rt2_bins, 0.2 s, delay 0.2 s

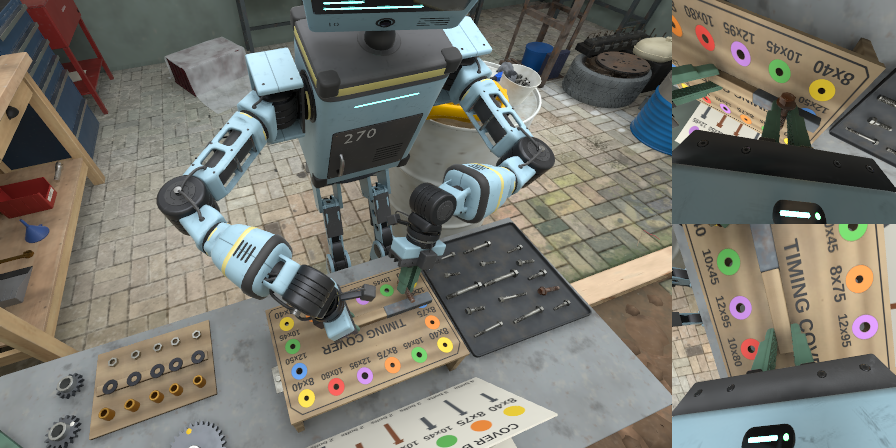R 526 -239 135, 1 39 -92, 100 -1 1, 21. L 498 -95 157, 33 -32 -89, 1 94 -34, 11. Base. Camera 806 -358 838, -61 20 -77, 34 94 -2

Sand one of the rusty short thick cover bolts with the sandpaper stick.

0 128 128 128 128 128 128 254 127 128 122 128 128 128 255 128 128 128
